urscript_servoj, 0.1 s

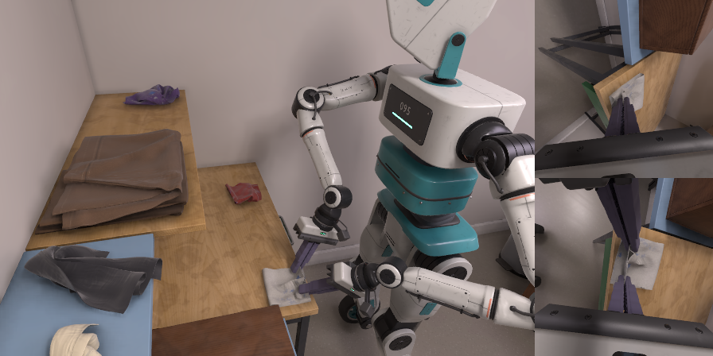R joints 86 -8 -125 90 -123 59 22, 431 84 787, 40 8 -91, 91 5 40, 3. L joints -2 53 -40 118 -163 30 141, 431 168 789, 64 -43 -64, 72 4 69, 3. Torso joints 403. Base. Camera 677 756 1575, -18 -81 -55, -98 20 3
servoj([1.4952, -0.1391, -2.1788, 1.5635, -2.1497, 1.0299, 0.3892]) # right
rq_move(249) # right
servoj([-0.0399, 0.9272, -0.6955, 2.0560, -2.8453, 0.5306, 2.4642]) # left
rq_move(249) # left
set_torso([0.403])
set_base([0.000, 0.000, 0.0000])

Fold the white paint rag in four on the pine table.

servoj([1.4959, -0.1413, -2.1799, 1.5665, -2.1509, 1.0354, 0.3929]) # right
rq_move(231) # right
servoj([-0.0479, 0.9287, -0.6914, 2.0609, -2.8505, 0.5305, 2.4669]) # left
rq_move(229) # left
